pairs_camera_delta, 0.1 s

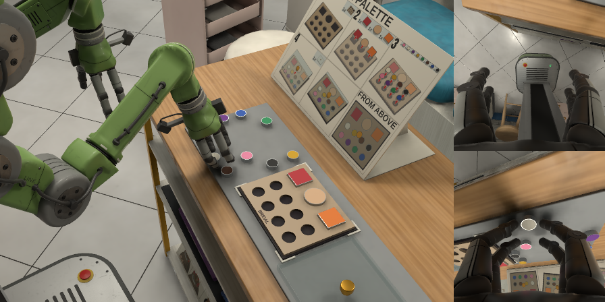R -14 3 1119, 35 64 68, -17 -68 72, 33, tips 18 -25 147, 18 24 147, -18 25 147, -18 -24 147. L -272 -119 1136, 1 73 69, 55 57 -61, 126, tips 18 74 147, 18 -74 147, -18 -74 147, -18 74 147. Base. Camera 803, -2 -72 -69

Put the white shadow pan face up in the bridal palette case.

R: position x=+0 y=+0 z=+0 grip=-9 thumb thumb_x=+0 thumb_y=+5 thumb_z=+0 index index_x=+0 index_y=-5 index_z=+0 middle middle_x=+0 middle_y=-5 middle_z=+0 ring ring_x=+0 ring_y=+5 ring_z=+0 | L: position x=+0 y=+0 z=+0 | base forward=+0 left=+0 turn_left=+0.0
